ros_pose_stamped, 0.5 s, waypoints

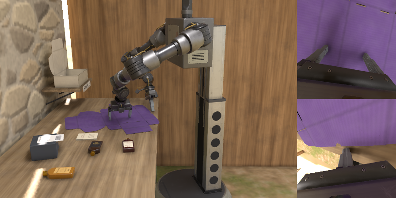R 248 -81 15, -3 41 -91, 7 -91 -42, 0. L 475 9 18, 3 -43 -90, -100 -6 0, 109. Base. Camera 655 1681 617, -20 -94 -28, -98 22 -2
right_pose: {position: {x: 0.2481, y: -0.0811, z: 0.0149}, orientation: {x: -0.976, y: -0.038, z: 0.008, w: 0.212}}
right_gripper: {position: 0.0000}
left_pose: {position: {x: 0.4751, y: 0.0094, z: 0.0179}, orientation: {x: 0.710, y: -0.669, z: 0.161, w: 0.150}}
left_gripper: {position: 0.1094}
base: {forward: 0.0000, left: 0.0000, turn_left: 0.000}

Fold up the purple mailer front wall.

right_pose: {position: {x: 0.2599, y: -0.0804, z: 0.0303}, orientation: {x: -0.976, y: -0.037, z: 0.008, w: 0.212}}
right_gripper: {position: 0.0003}
left_pose: {position: {x: 0.4715, y: 0.0103, z: 0.0110}, orientation: {x: 0.709, y: -0.671, z: 0.158, w: 0.149}}
left_gripper: {position: 0.1100}
